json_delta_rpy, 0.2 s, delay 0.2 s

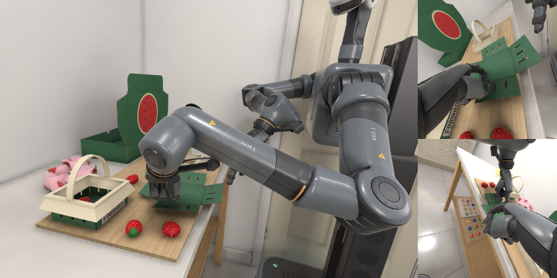R 300 271 878, 0 0 -100, 67 74 0, 0, tips 35 77 94, 30 110 120, 6 40 65, -13 37 59. L 453 450 836, 1 -1 -100, -58 81 -2, 0, tips 35 -77 94, 30 -113 118, 6 -41 65, -13 -38 59. Base. Camera 228 859 1141, 30 -92 -27, -94 -33 7

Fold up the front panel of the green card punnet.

{"right": {"position": {"x": -0.2, "y": -0.1, "z": -1.8}}, "left": {"position": {"x": -0.3, "y": -2.1, "z": -0.2}, "index": {"index_x": 0.0, "index_y": 0.8, "index_z": 1.0}}}
